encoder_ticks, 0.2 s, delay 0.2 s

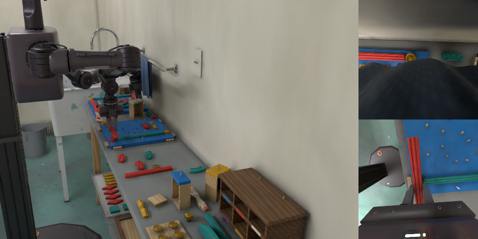R joints 90 5 -110 104 -71 -5 98, 345 35 81, 0 0 -100, 100 0 0, 21. L joints 37 22 26 54 -51 -86 15, 598 486 66, 15 4 -99, -5 -100 -5, 85. Torso joints 748. Base. Camera 64 -1589 719, 34 88 -34, 93 -36 0
3070,2109,800,3232,1242,1988,3163,21,2472,2294,2341,2662,1465,1067,2224,85,748,0,0,2048

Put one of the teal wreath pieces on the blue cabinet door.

3070,2110,800,3234,1242,1987,3163,0,2512,2253,2290,2622,1509,1035,2243,85,748,0,0,2048
